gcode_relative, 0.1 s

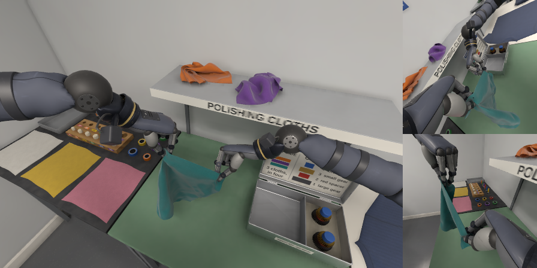R 431 -52 272, -43 47 -77, 74 67 0, 0, tips 16 42 124, 26 49 125, 6 47 125, -10 43 56, -22 41 51. L 436 94 371, -1 0 -100, -43 90 0, 0, tips 15 -44 124, 25 -49 125, 5 -48 126, -10 -43 56, -22 -42 51. Head 0 43. Camera 133 0 721, 73 0 -68, 0 -100 0

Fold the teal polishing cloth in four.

T1 G91 G1 X-1.6 Y-2.2 Z1.3 A-2.4 B-1.6 C0.3 S0.1
T2 G91 G1 X-2.6 Y3.2 Z-5.7 A0.6 B0.1 C1.7 S0.0
